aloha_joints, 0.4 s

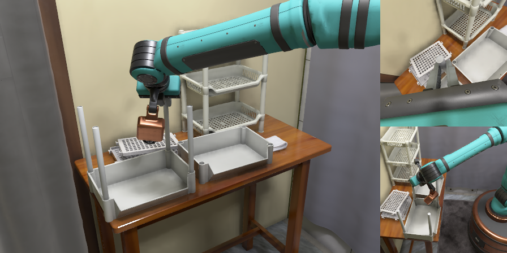R joints -38 4 103 -48 62 -93, 694 312 229, 62 -35 -71, -49 -87 0, 13. Camera -232 623 598, 84 -35 -42, -40 -92 -3
[-0.666, 0.078, 1.795, -0.832, 1.082, -1.626, 0.12]

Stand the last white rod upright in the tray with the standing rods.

[-0.666, 0.077, 1.796, -0.832, 1.082, -1.626, 0.27]
